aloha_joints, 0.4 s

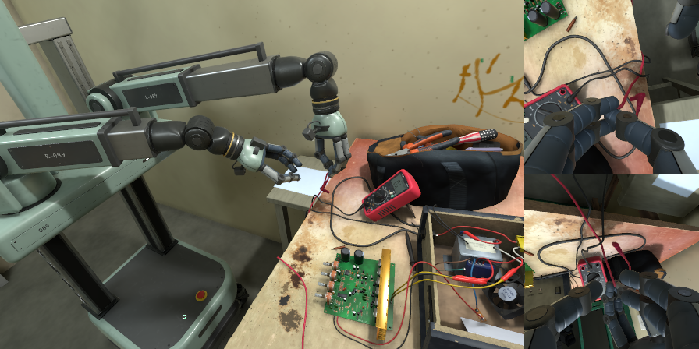R joints -32 87 64 6 -33 -84, 621 199 874, 65 47 -59, -45 87 19, 17, tips 0 -18 146, 12 16 146, -12 17 146. L joints 11 95 211 10 -88 -26, 702 252 860, 14 -16 -98, -95 26 -18, 0, tips 0 1 144, 12 -1 146, -12 0 145. Torso joints 537. Camera 933 -313 1288, -52 64 -56, 83 53 -17
[0.192, 1.653, 0.211, 0.183, -1.543, -0.461, 0.00, 0.000, 0.001, 0.144, 0.012, -0.001, 0.146, -0.012, 0.000, 0.145, -0.554, 1.514, 0.064, 0.101, -0.580, -1.459, 0.14, 0.000, -0.018, 0.146, 0.012, 0.016, 0.146, -0.012, 0.017, 0.146, 0.537]

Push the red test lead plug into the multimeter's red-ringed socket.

[0.192, 1.653, 0.211, 0.183, -1.543, -0.461, 0.00, 0.000, -0.020, 0.130, 0.012, 0.017, 0.135, -0.012, 0.016, 0.136, -0.642, 1.473, 0.110, -0.228, -0.616, -1.494, 0.14, 0.000, -0.018, 0.146, 0.012, 0.016, 0.146, -0.012, 0.017, 0.146, 0.537]
